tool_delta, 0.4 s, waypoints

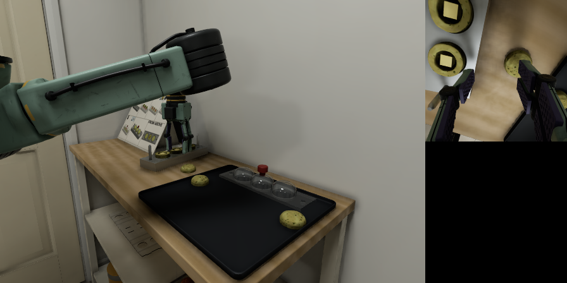R -119 201 767, 0 100 0, 91 0 -41, 58. Base. Camera 281, 0 23 97, 100 0 0

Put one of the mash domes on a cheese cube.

R493540518499501486502 B500500500
